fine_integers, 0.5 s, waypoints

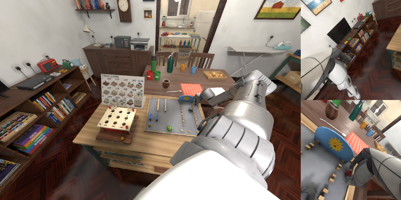R 339 -867 33, -6 -6 -100, 66 -75 0, 17, tips 15 28 134, 17 74 136, 6 47 80, -11 44 71. L 353 417 493, -1 0 -100, -97 -26 1, 104, tips 9 10 133, 25 -112 135, 6 -113 135, -11 -113 131. Base. Head -42 42. Camera 114 -57 719, 55 -50 -67, -67 -74 0
33856,-86741,3329,29109,10924,-1221,1684,1474,2751,13442,1651,7438,13552,636,4672,7980,-1101,4362,7120,35276,41745,49271,24881,-19135,-77,10370,877,991,13309,2490,-11246,13485,648,-11256,13531,-1138,-11320,13130,0,0,0,-7333,7345

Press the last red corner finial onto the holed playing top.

33886,-86753,3290,29109,10928,-1222,267,1665,3705,13441,1675,6368,13568,622,4691,8011,-1100,4327,7186,35291,41741,49269,24870,-19126,-56,10370,877,990,13309,2491,-11247,13484,648,-11254,13532,-1139,-11320,13130,3,-2,-1,-7329,7344
